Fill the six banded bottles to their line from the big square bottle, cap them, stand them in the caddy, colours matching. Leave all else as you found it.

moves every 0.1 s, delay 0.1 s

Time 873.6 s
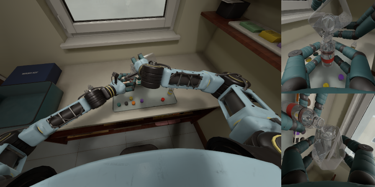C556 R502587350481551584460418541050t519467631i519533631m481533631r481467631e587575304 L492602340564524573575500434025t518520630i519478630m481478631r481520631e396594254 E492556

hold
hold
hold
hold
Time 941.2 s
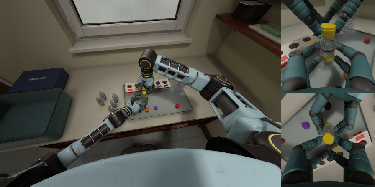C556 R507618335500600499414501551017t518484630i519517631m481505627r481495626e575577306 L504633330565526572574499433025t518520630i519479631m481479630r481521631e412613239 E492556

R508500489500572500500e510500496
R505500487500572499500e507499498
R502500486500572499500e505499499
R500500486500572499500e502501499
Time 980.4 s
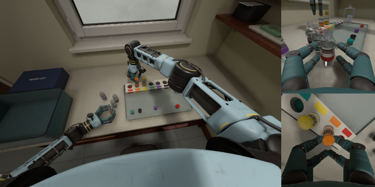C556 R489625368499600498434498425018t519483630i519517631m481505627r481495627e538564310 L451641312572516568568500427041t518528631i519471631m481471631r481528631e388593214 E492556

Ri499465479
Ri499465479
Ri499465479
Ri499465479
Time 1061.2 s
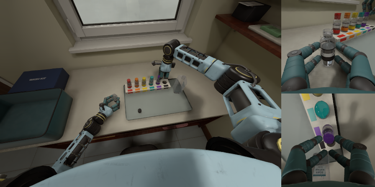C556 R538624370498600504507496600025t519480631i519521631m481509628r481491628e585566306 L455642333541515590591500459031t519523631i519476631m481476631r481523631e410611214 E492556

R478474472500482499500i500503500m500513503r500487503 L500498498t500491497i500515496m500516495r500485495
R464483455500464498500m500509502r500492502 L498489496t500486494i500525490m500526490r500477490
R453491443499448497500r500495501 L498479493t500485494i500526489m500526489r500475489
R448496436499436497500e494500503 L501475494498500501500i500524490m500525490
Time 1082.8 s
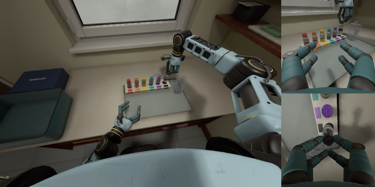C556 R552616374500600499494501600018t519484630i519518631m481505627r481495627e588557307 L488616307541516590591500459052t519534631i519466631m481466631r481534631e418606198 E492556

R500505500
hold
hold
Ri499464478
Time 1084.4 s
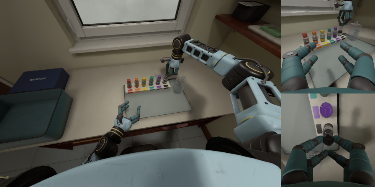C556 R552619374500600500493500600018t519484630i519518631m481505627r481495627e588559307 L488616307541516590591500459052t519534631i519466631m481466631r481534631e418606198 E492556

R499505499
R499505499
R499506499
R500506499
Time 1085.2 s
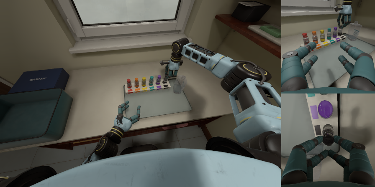C556 R552623374500600501493499600018t519484630i519518631m481505627r481495627e588561307 L488616307541516590591500459052t519534631i519466631m481466631r481534631e418606198 E492556

R499504499
R500502499
hold
hold
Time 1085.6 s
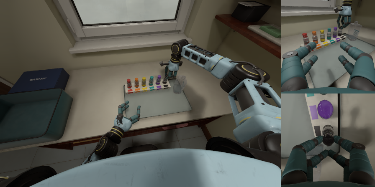C556 R552625375500600502493498600018t519484630i519518631m481505627r481495627e588562307 L488616307541516590591500459052t519534631i519466631m481466631r481534631e418606198 E492556

R500499499
hold
hold
hold
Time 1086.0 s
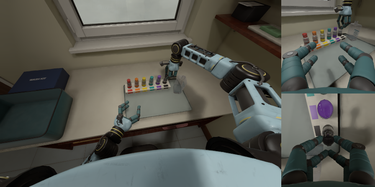C556 R552625375500600501493499600018t519484630i519518631m481505627r481495627e588562307 L488616307541516590591500459052t519534631i519466631m481466631r481534631e418606198 E492556

hold
hold
Rt500512496i499478490m500487493r500513493
Rt500501500i500498500m500499500r500501500
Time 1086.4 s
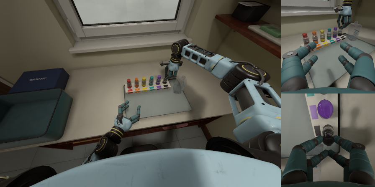C556 R552625375500600501493499600018t519484630i519518631m481505627r481495627e588562307 L488616307541516590591500459052t519534631i519466631m481466631r481534631e418606198 E492556

R499499499t500498500i500502500m500502500r500498500
Rt500496500i500504500m500504500r500496500
Rt500491500i500508499m500512501r500488501
Rt500490500i500509499m500515502r500485502
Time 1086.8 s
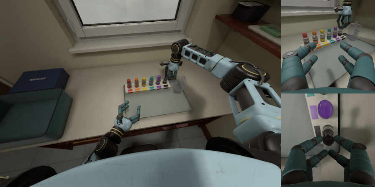C556 R552625375500600501493499600025t519480630i519521631m481508627r481492627e588562307 L488616307541516590591500459052t519534631i519466631m481466631r481534631e418606198 E492556

Rt500495500i500505500m500514503r500486503
Rm500510502r500490502
Rm500506502r500494502
R500498499m500504501r500496501
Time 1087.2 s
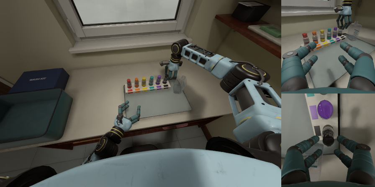C556 R552625375500600501493499600038t519473631i519527631m481523630r481477630e588562307 L488616307541516590591500459052t519534631i519466631m481466631r481534631e418606198 E492556

R500493498t500500501
R500482498
R503469494
R508457486
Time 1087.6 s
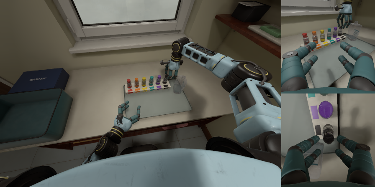C556 R552621374500600502493498600038t519473631i519527631m481526631r481474631e589561306 L488616307541516590591500459052t519534631i519466631m481466631r481534631e418606198 E492556

R514454477
R517457471
R518465471
R515474476
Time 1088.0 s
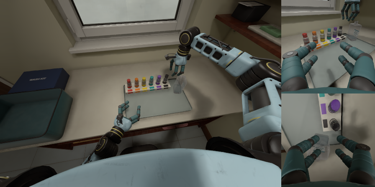C556 R556607367500600502493498600038t519473631i519527631m481526631r481474631e596556302 L488616307541516590591500459052t519534631i519466631m481466631r481534631e418606198 E492556

R511483483
R505491490
hold
hold
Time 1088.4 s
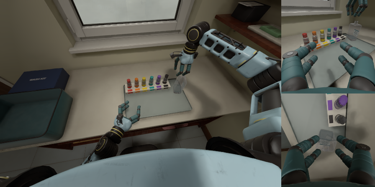C556 R560601362500600502493498600038t519473631i519527631m481526631r481474631e602554298 L488616307541516590591500459052t519534631i519466631m481466631r481534631e417606198 E492556

hold
hold
R500499499
hold
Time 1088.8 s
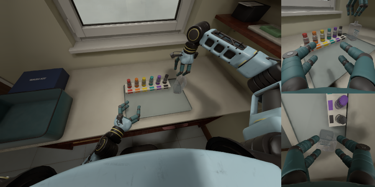C556 R560601362500600501493499600038t519473631i519527631m481526631r481474631e602554298 L488616307541516590591500459052t519534631i519466631m481466631r481534631e418606198 E492556

hold
hold
hold
hold
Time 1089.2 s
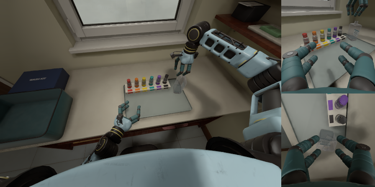C556 R560601362500600501493499600038t519473631i519527631m481526631r481474631e602554298 L488616307541516590591500459052t519534631i519466631m481466631r481534631e418606198 E492556

hold
hold
hold
hold
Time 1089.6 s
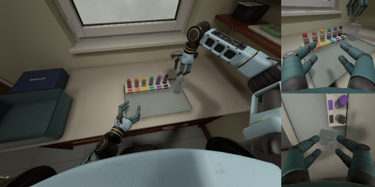C556 R560601362500600501493499600038t519473631i519527631m481526631r481474631e602554298 L488616307541516590591500459052t519534631i519466631m481466631r481534631e418606198 E492556

hold
hold
hold
hold
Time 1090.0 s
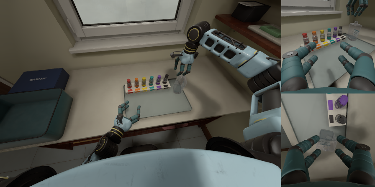C556 R560601362500600501493499600038t519473631i519527631m481526631r481474631e602554298 L488616307541516590591500459052t519534631i519466631m481466631r481534631e418606198 E492556

done
